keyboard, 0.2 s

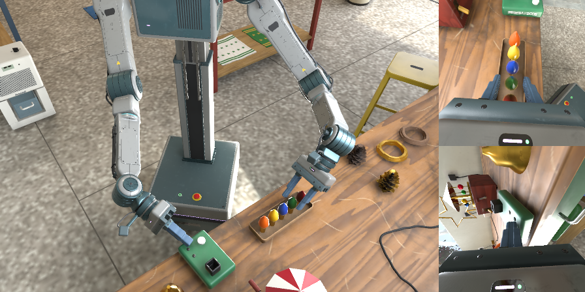R -88 854 479, 77 42 -48, -36 91 22, 0. L 210 839 602, -53 76 -39, -60 0 80, 46. Camera 1782, 0 72 70, 100 0 0

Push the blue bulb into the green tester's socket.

L> a14 f9 s11
